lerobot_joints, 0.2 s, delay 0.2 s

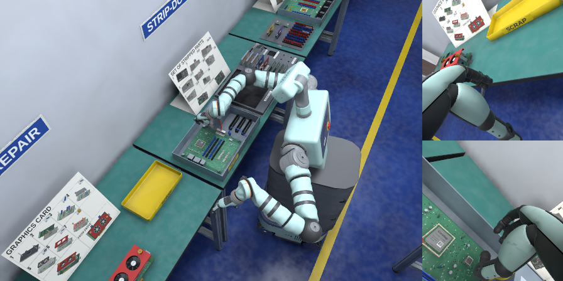R joints 107 22 -68 82 95 -119 130, 579 72 111, -1 0 -100, 98 -19 -1, 21, tips 14 16 90, 14 63 91, 5 36 62. L joints -44 68 72 138 100 -96 78, 319 489 113, 0 0 -100, -87 -50 0, 81, tips 13 10 103, 18 -89 104, 3 -90 105. Torso joints 143. Base. Camera 81 1096 1511, 24 -54 -80, -94 -33 -6
{"right_j1.pos": 107.1, "right_j2.pos": 21.9, "right_j3.pos": -68.0, "right_j4.pos": 81.8, "right_j5.pos": 95.3, "right_j6.pos": -119.4, "right_j7.pos": 129.6, "right_grip.pos": 27, "right_thumb_x.pos": 14.0, "right_thumb_y.pos": 15.7, "right_thumb_z.pos": 90.3, "right_index_x.pos": 13.8, "right_index_y.pos": 62.8, "right_index_z.pos": 90.9, "right_middle_x.pos": 5.2, "right_middle_y.pos": 36.5, "right_middle_z.pos": 62.5, "left_j1.pos": -43.5, "left_j2.pos": 68.2, "left_j3.pos": 72.1, "left_j4.pos": 137.9, "left_j5.pos": 99.9, "left_j6.pos": -96.1, "left_j7.pos": 77.9, "left_grip.pos": 100, "left_thumb_x.pos": 12.7, "left_thumb_y.pos": 10.3, "left_thumb_z.pos": 103.3, "left_index_x.pos": 17.8, "left_index_y.pos": -89.1, "left_index_z.pos": 104.3, "left_middle_x.pos": 3.4, "left_middle_y.pos": -89.5, "left_middle_z.pos": 105.2, "t1.pos": 143.2, "forward.pos": 0.0, "left.pos": 0.0, "turn_left.pos": 0.0}

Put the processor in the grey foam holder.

{"right_j1.pos": 103.7, "right_j2.pos": 10.1, "right_j3.pos": -70.8, "right_j4.pos": 68.5, "right_j5.pos": 83.2, "right_j6.pos": -109.9, "right_j7.pos": 124.7, "right_grip.pos": 27, "right_thumb_x.pos": 14.1, "right_thumb_y.pos": 15.6, "right_thumb_z.pos": 90.3, "right_index_x.pos": 13.8, "right_index_y.pos": 62.9, "right_index_z.pos": 90.8, "right_middle_x.pos": 5.2, "right_middle_y.pos": 36.5, "right_middle_z.pos": 62.6, "left_j1.pos": -43.6, "left_j2.pos": 68.3, "left_j3.pos": 72.2, "left_j4.pos": 138.0, "left_j5.pos": 100.0, "left_j6.pos": -96.1, "left_j7.pos": 78.1, "left_grip.pos": 100, "left_thumb_x.pos": 12.7, "left_thumb_y.pos": 10.3, "left_thumb_z.pos": 103.3, "left_index_x.pos": 17.8, "left_index_y.pos": -89.1, "left_index_z.pos": 104.3, "left_middle_x.pos": 3.4, "left_middle_y.pos": -89.5, "left_middle_z.pos": 105.2, "t1.pos": 143.2, "forward.pos": 0.0, "left.pos": 0.0, "turn_left.pos": 0.0}
